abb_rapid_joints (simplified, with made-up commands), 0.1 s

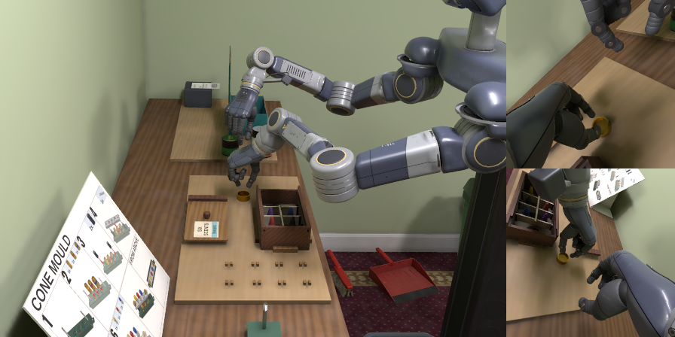R joints 54 68 -57 75 87 -89 -48, 541 -289 147, 0 1 -100, 50 87 0, 15, tips 15 25 125, 15 68 126, 6 44 74, -10 40 66, -22 39 59. L joints -6 74 -84 66 45 -63 63, 543 -169 63, -4 -12 -99, -95 30 0, 6, tips 15 -32 124, 15 -62 126, 6 -44 74, -10 -40 66, -21 -39 60. Torso joints 509. Base. Camera 602 1225 755, -5 -91 -42, -100 4 4
T_ROB_R: MoveAbsJ [54.4,68.2,-56.6,74.5,86.6,-89.0,-47.8], v10, fine, tool0;
T_ROB_R: g_MoveTo 15.4;
T_ROB_R: Set_thumb [15.0,25.4,124.6];
T_ROB_R: Set_index [15.4,67.8,125.9];
T_ROB_R: Set_middle [5.9,43.8,74.4];
T_ROB_R: Set_ring [-9.7,40.2,65.9];
T_ROB_R: Set_little [-21.7,39.2,59.4];
T_ROB_L: MoveAbsJ [-6.5,74.2,-83.5,65.9,44.5,-63.5,63.5], v10, fine, tool0;
T_ROB_L: g_MoveTo 6.2;
T_ROB_L: Set_thumb [15.2,-31.8,124.0];
T_ROB_L: Set_index [15.2,-62.4,125.9];
T_ROB_L: Set_middle [6.3,-43.5,74.0];
T_ROB_L: Set_ring [-9.5,-40.5,65.6];
T_ROB_L: Set_little [-21.3,-38.8,59.7];
Set_torso [509.4];
Set_base [0.0,0.0,0.0];

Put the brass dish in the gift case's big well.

T_ROB_R: MoveAbsJ [54.4,68.1,-56.6,74.4,86.6,-89.0,-47.9], v10, fine, tool0;
T_ROB_R: g_MoveTo 15.6;
T_ROB_R: Set_thumb [15.1,25.1,124.6];
T_ROB_R: Set_index [15.2,68.1,125.9];
T_ROB_R: Set_middle [5.8,43.7,74.4];
T_ROB_R: Set_little [-21.2,39.4,59.7];
T_ROB_L: MoveAbsJ [-6.5,73.1,-83.9,65.5,43.3,-62.5,64.1], v80, fine, tool0;
T_ROB_L: g_MoveTo 6.5;
T_ROB_L: Set_thumb [15.3,-31.6,124.0];
T_ROB_L: Set_index [14.9,-61.9,126.0];
T_ROB_L: Set_middle [6.3,-43.7,73.7];
T_ROB_L: Set_ring [-9.5,-40.5,65.1];
T_ROB_L: Set_little [-20.6,-38.8,59.2];
Set_base [0.0,-0.1,0.0];
